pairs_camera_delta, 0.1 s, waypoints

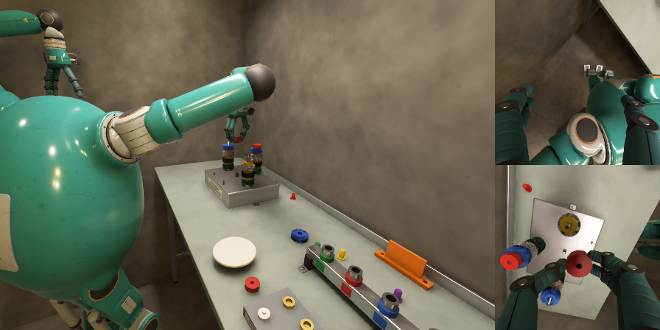R -40 -110 984, -4 94 33, -69 22 -69, 28, tips 0 -22 145, 12 23 146, -12 23 147. L -675 -267 888, -3 94 33, 94 14 -32, 126, tips 0 75 145, 12 -74 147, -12 -74 147. Base. Camera 489, 3 -94 -33

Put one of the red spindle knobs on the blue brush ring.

R: position x=-19 y=-16 z=+47 rotation rx=+0.7 ry=-7.2 rz=-2.8 grip=-15 thumb thumb_x=+0 thumb_y=+13 thumb_z=-4 index index_x=+0 index_y=-10 index_z=-3 middle middle_x=+0 middle_y=-12 middle_z=-3 | L: position x=+0 y=-1 z=+1 rotation rx=+0.0 ry=+0.0 rz=+0.1 | base forward=+0 left=+0 turn_left=+0.0
